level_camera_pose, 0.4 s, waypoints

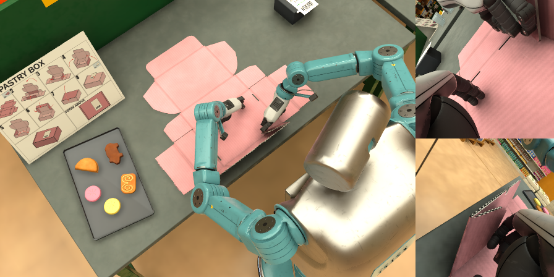R 129 1513 722, -9 100 1, -68 -6 -73, 27, tips 16 18 107, 16 76 108, 6 44 74. L -16 1513 758, -9 99 13, -74 2 -67, 96, tips 16 12 122, 21 -105 124, 4 -107 125. Base. Camera 1527, -6 91 40, 100 6 0
R532878430491600501432494427027t500500500i500500500m500500500 L496878440491599513426502433096t500500500i500500500m500500500 B500500500

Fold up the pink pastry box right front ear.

R536872443491600501424493435026i499500500m500500499 L496881438491599511426501433088t503495501m502508502
